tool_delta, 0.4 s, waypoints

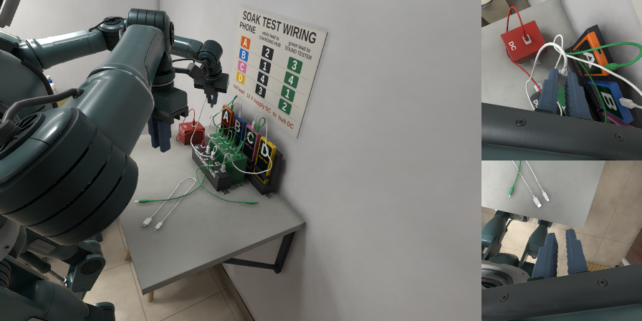R -122 295 476, 4 100 6, 84 0 -54, 13. L -53 377 950, 6 87 48, 99 0 -11, 11. Base. Camera 606, 8 55 83, 99 -14 0

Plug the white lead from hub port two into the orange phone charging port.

R501500500500501501500 L527520502459525556489 B500500500
